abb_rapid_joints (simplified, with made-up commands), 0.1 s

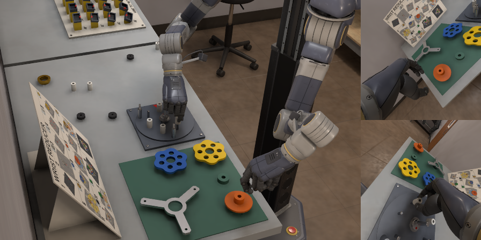R joints 73 32 -101 116 44 -71 -21, 367 -77 68, 2 -1 -100, 50 87 0, 5, tips 15 32 124, 16 60 125, 6 45 63, -10 43 56, -22 42 51. L joints 20 28 23 99 27 -113 -62, 441 347 133, 0 0 -100, -82 57 0, 41, tips 15 -19 124, 23 -75 125, 7 -75 126, -10 -40 66, -22 -39 60. Torso joints 660. Base. Camera 1252 922 1125, -52 -58 -63, -76 64 4
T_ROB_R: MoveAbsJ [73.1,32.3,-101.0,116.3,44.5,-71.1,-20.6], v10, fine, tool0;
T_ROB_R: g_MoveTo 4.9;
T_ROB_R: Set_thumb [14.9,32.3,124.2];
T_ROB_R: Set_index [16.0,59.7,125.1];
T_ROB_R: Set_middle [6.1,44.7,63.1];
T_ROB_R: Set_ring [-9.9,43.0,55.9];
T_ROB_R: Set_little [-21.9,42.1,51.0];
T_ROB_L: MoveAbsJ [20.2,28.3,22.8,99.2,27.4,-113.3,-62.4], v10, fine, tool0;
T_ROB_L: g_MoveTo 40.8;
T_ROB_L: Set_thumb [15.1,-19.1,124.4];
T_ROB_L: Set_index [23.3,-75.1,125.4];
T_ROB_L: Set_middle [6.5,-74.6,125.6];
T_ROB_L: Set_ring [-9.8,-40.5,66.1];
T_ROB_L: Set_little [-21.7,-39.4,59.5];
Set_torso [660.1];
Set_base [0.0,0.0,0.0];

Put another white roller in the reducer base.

T_ROB_R: MoveAbsJ [74.0,32.0,-102.2,115.7,44.1,-70.2,-21.2], v50, fine, tool0;
T_ROB_R: g_MoveTo 0.0;
T_ROB_R: Set_thumb [16.6,43.7,120.3];
T_ROB_R: Set_index [17.6,49.0,121.4];
T_ROB_R: Set_middle [6.0,44.8,63.1];
T_ROB_R: Set_ring [-10.0,43.2,55.7];
T_ROB_R: Set_little [-21.5,42.1,51.2];
T_ROB_L: g_MoveTo 40.5;
T_ROB_L: Set_thumb [15.2,-19.1,123.9];
T_ROB_L: Set_index [23.3,-75.2,125.4];
T_ROB_L: Set_middle [6.5,-74.2,125.6];
T_ROB_L: Set_ring [-9.8,-40.4,65.4];
T_ROB_L: Set_little [-21.3,-39.4,58.9];
Set_base [0.1,-0.1,0.0];
